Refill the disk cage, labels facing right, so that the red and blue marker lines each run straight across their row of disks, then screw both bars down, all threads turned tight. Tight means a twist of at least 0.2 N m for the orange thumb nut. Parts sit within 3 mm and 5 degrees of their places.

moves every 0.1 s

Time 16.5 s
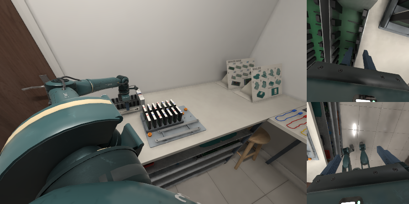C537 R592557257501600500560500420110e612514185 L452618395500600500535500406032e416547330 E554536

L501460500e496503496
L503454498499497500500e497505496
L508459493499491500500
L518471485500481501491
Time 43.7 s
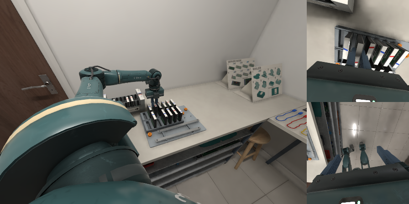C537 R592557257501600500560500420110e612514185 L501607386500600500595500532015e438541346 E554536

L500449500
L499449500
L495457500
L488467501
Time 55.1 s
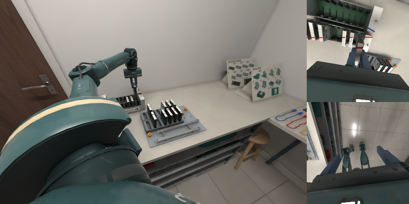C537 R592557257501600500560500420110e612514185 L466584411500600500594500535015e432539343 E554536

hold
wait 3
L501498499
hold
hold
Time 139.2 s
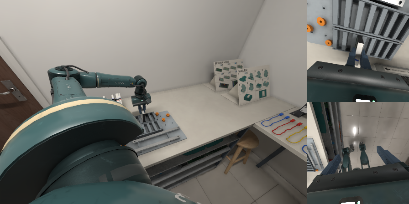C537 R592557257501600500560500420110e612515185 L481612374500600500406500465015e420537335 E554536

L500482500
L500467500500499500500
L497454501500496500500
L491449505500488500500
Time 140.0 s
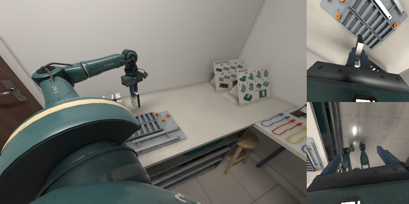C537 R592557257501600500560500420110e612515185 L469581381500600500439500421015e415536330 E554536

L468488518500457500500e494502494
L467493518500456500500
L467496518500456500500
L467499518500456501500
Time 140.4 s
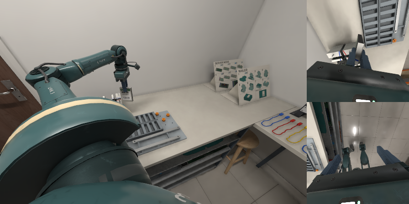C537 R592557257501600500560500420110e612515185 L457578387500600500493500400015e413535327 E554536

L467500518500457501500
L468500518501457500500
L468499518501457500500e500501500
L467499517500456500500e502504503
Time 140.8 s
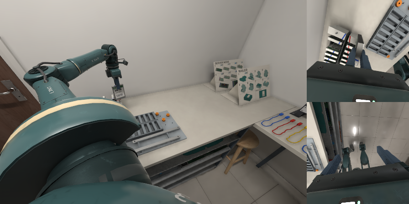C537 R592557257501600500560500420110e612515185 L441578396500600500562500422015e412535327 E554536

L468499518500456500500
L468499518500456501500
L468499518500457501500
L467499518501456501500
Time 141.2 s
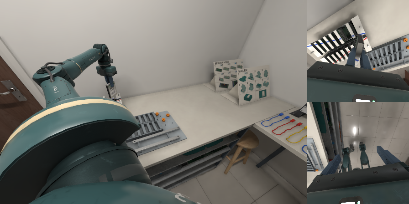C537 R592557257501600500560500420110e612515185 L426578404500600499597500477015e415536330 E554536

L468501517501457500500
L470505516500460500500
L475509514500466501500
L484513510500478501500
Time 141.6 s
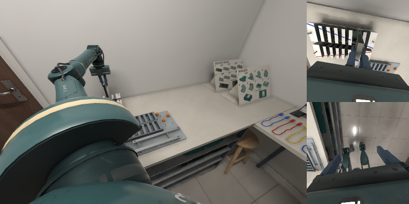C537 R592557257501600500560500420110e612515185 L414582410500600499595500532015e421537336 E554536

L493514505501490501500
L498509501
L499502499500500500500
hold
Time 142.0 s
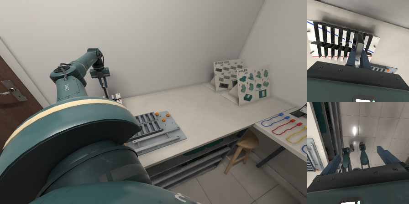C537 R592557257501600500560500420110e612515185 L413585411500600500593500537015e422537336 E554536

hold
L501500500
hold
L501503500
L501509500
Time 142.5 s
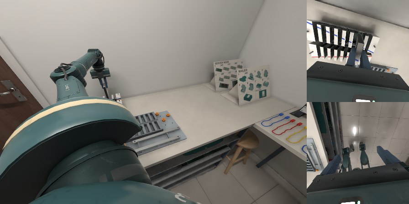C537 R592557257501600500560500420110e612515185 L413586411500600500593500536015e422538336 E554536

L501518500
L501529499
L500534499
L500532500
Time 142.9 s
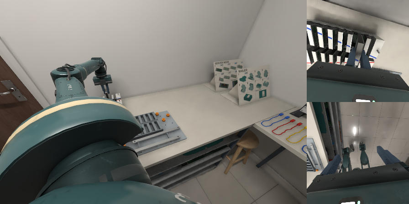C537 R592557257501600500560500420110e612515185 L414597411500600500593500536015e422538336 E554536

L500529500
L500528500
L500525500500500499500
L500519500
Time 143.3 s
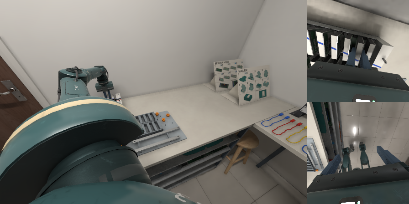C537 R592557257501600500560500420110e612515185 L414611411501600500593499537015e424540338 E554536

L501511500
L501505500
hold
hold
L501501500500500500510
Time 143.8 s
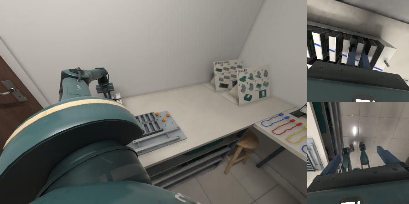C537 R592557257501600500560500420110e612515185 L414613411500600500593500537015e425541339 E554536

L501501500500500500509
hold
hold
L499498500
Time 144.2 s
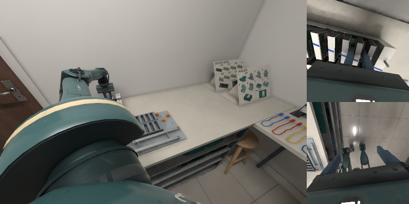C537 R592557257501600500560500420110e612515185 L414613411501600500593500537024e425541338 E554536

L499492500
L500483500
L501471499
L504463497500502500500
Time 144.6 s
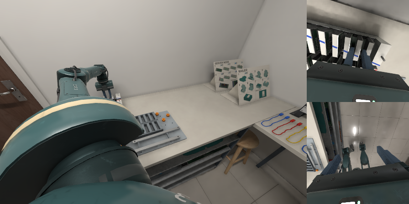C537 R592557257501600500560500420110e612515185 L414606411500600500593500537024e423539337 E554536

L513467490500506500500e482493485
L524477482500510500500e477493478
L533489475500514500500
L539497470500517500500
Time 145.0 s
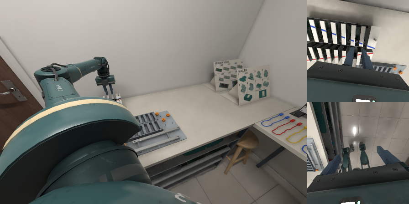C537 R592557257501600500560500420110e612515185 L423595404500600500597500523024e414535329 E554536

L542500468499519500500
L542501468499519500500
L542501468499519499500
L542501468499518499500e494500492
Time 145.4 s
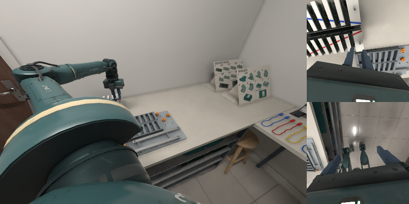C537 R592557257501600500560500420110e612515185 L439595392499600500600501499024e409532322 E554536

L542501469499518499500e497501496
L543501469500519500500e499501499
L542501468500518500500e501502502
L542501469499518499500
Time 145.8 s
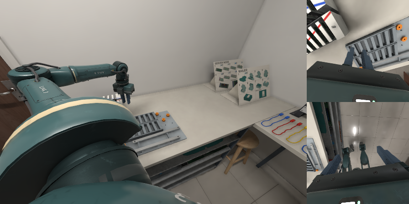C537 R592557257501600500560500420110e612515185 L457595378499600501596501471024e408533321 E554536

L541501469499518499500
L541501469499518500500
L541503469499518500500
L541507469499518500500
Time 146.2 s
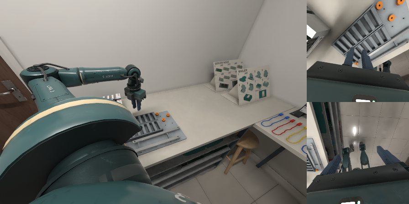C537 R592558257501600500560500420110e612515185 L478596363500600500582500443024e412534326 E554536

L540513470500518500500
L540518470500518500500
L539523470500517500500
L538527472500516499500
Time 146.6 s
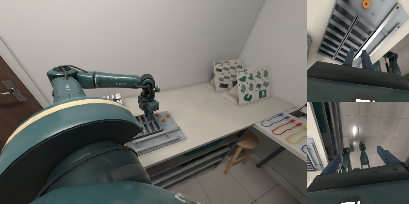C537 R592558257501600500560500420110e612515185 L495603350499600500565501424024e422538336 E554536

L536530473499516499500
L535531474499516500500
L533530475500515500500
L531529477500514499500
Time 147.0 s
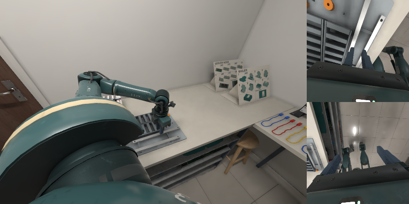C537 R592558257501600500560500420110e612515185 L509615340499600500547500412024e437547346 E554536

L523521483500510499500
L515513489500506500500
L506506495
L502502498500501500500
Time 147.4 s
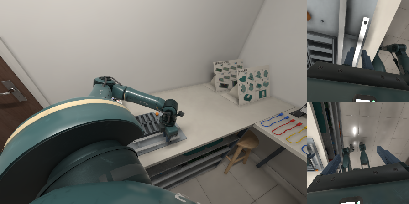C537 R592558257501600500560500420110e612515185 L518623333500600500535500406024e445552348 E554536

hold
L500500500
L499501500
L499506500
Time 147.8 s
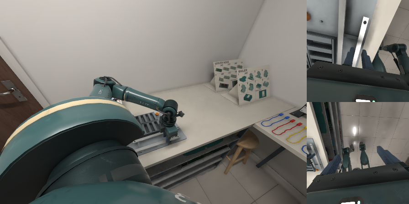C537 R592558257501600500560500420110e612515185 L518624333500600500534500406024e445552348 E554536

L499511499
L500514499
L500513500
L500508500
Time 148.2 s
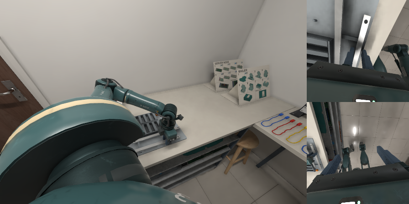C537 R592558257501600500560500420110e612515185 L517629333500600500535500406024e446554348 E554536

hold
hold
L500500500500500500477
hold
hold
